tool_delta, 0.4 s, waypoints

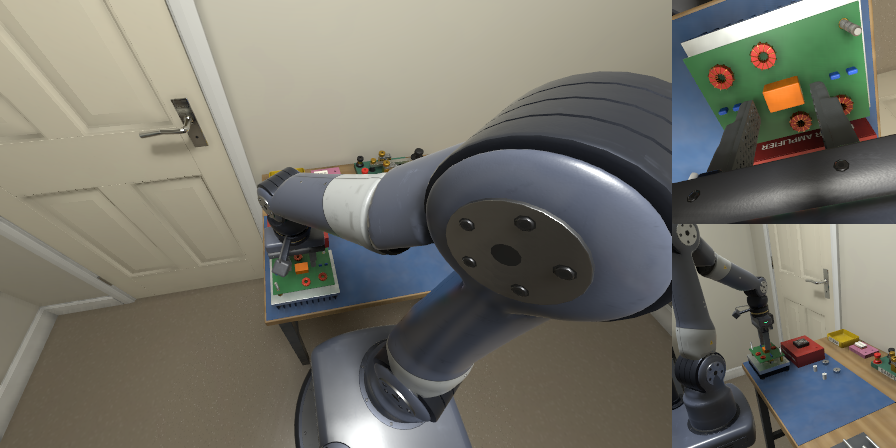R -80 523 287, 0 100 0, -98 0 -18, 44. Base. Camera 624, 0 80 60, 100 0 0

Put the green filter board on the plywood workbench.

R501501516501501499500 B500500500
